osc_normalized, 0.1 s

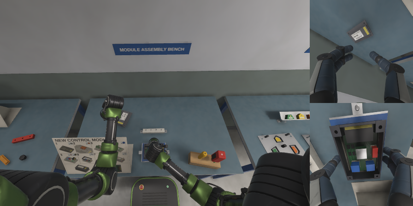R 346 -2 51, 0 0 -100, -100 1 0, 100, tips 0 -59 145, 12 58 147, -12 58 147. L 534 260 228, 39 3 -92, -49 86 -18, 39, tips 0 28 145, 12 -28 146, -12 -28 146. Base. Camera 105 -1 968, 58 -1 -82, -2 -100 0

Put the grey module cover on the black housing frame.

[0.000, 0.000, 0.041, 0.000, 0.000, 0.000, -0.60, 0.000, 0.000, 0.000, 0.000, 0.000, 0.000, 0.000, 0.000, 0.000, 0.000, 0.000, 0.000, 0.000, 0.000, 0.000, 0.37, 0.000, 0.000, 0.000, 0.000, 0.000, 0.000, 0.000, 0.000, 0.000, 0.000, 0.000, 0.000]
